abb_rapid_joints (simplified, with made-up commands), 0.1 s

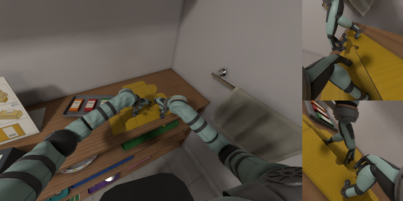R joints 22 28 -21 110 42 -79 42, 510 -164 898, 20 6 -98, 94 29 21, 26, tips 16 13 90, 13 66 91, 5 37 62. L joints 61 13 -54 67 69 -61 1, 540 -80 872, 16 4 -99, -37 93 -2, 81, tips 13 11 102, 18 -89 104, 5 -90 105. Torso joints 292. Base. Head -13 43. Camera 110 -19 1420, 66 -17 -74, -23 -97 2
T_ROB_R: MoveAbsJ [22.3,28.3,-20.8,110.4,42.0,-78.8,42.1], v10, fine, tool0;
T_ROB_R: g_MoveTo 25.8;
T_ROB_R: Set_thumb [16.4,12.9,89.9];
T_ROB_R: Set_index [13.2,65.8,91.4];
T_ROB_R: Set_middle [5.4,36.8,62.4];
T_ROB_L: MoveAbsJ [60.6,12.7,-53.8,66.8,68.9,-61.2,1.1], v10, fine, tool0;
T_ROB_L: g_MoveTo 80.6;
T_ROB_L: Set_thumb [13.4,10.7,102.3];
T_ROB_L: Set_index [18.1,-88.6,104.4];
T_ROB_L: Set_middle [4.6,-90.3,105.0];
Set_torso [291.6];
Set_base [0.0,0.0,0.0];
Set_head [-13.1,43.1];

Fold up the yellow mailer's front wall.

T_ROB_R: MoveAbsJ [20.0,29.3,-19.9,115.4,43.1,-81.7,43.8], v200, fine, tool0;
T_ROB_R: g_MoveTo 27.0;
T_ROB_R: Set_thumb [17.4,11.6,89.6];
T_ROB_R: Set_index [13.0,65.9,91.5];
T_ROB_R: Set_middle [5.4,36.9,62.8];
T_ROB_L: MoveAbsJ [60.2,12.3,-54.1,65.8,68.8,-60.5,0.4], v50, fine, tool0;
T_ROB_L: g_MoveTo 72.5;
T_ROB_L: Set_thumb [19.8,5.7,103.6];
T_ROB_L: Set_index [18.3,-88.9,104.3];
T_ROB_L: Set_middle [5.9,-83.2,106.3];
Set_base [0.0,0.1,0.0];
